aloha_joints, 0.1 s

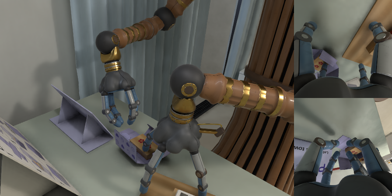R joints 59 38 -85 90 63 -78 -73, 649 -155 51, 3 48 -88, -15 87 47, 39, tips 0 -29 179, 29 0 179, 0 29 179, -29 0 179. L joints 36 28 -67 91 28 -99 -45, 639 106 37, 1 -5 -100, -17 98 -5, 195, tips 0 109 179, 109 0 179, 0 -109 179, -110 0 179. Torso joints 485. Camera 1006 492 568, -50 -71 -50, -83 55 4
[0.621, 0.483, -1.174, 1.596, 0.482, -1.734, -0.788, 1.00, 0.000, 0.109, 0.179, 0.109, 0.000, 0.179, 0.000, -0.109, 0.179, -0.110, 0.000, 0.179, 1.029, 0.665, -1.492, 1.572, 1.099, -1.365, -1.270, 0.20, 0.000, -0.029, 0.179, 0.029, 0.000, 0.179, 0.000, 0.029, 0.179, -0.029, 0.000, 0.179, 0.485]

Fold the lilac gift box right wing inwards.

[0.583, 0.505, -1.192, 1.561, 0.459, -1.758, -0.769, 0.94, 0.000, 0.109, 0.179, 0.109, 0.000, 0.179, 0.006, -0.093, 0.184, -0.109, 0.000, 0.179, 1.017, 0.648, -1.496, 1.529, 1.079, -1.331, -1.294, 0.20, 0.000, -0.029, 0.179, 0.029, 0.001, 0.179, 0.000, 0.029, 0.179, -0.028, 0.000, 0.179, 0.485]
